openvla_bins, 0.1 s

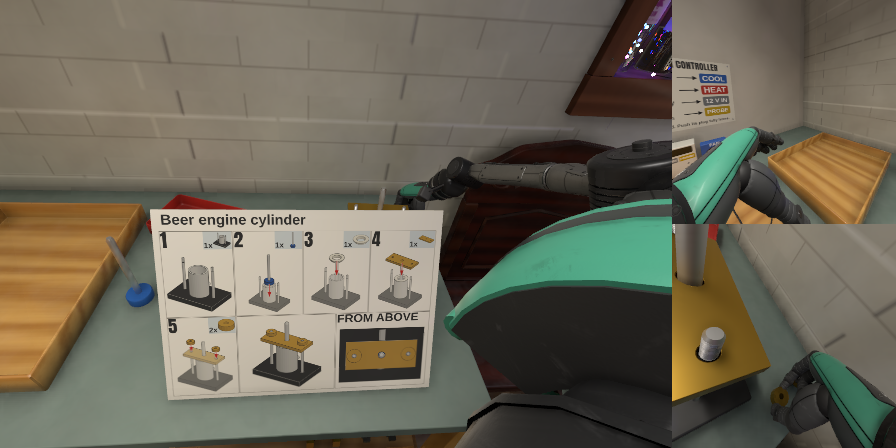R 185 -9 844, -6 76 65, -60 -55 59, 11, tips 15 30 124, 15 66 125, 6 45 63, -10 42 56, -22 42 51. L -500 186 274, -13 2 99, 84 53 10, 96, tips 15 12 123, 21 -106 124, 4 -106 125, -13 -107 122, -28 -104 102. Base. Head -41 37. Camera 555, 6 -75 -66

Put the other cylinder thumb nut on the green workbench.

128 129 129 128 128 128 0 128 128 128 128 128 128 128 128 128 128 128 128 128 128 128 128 128 128 128 128 128 255 128 128 128 128 128 128 128 128 128 128 128 128 128 128 128 128 128 128 128 128
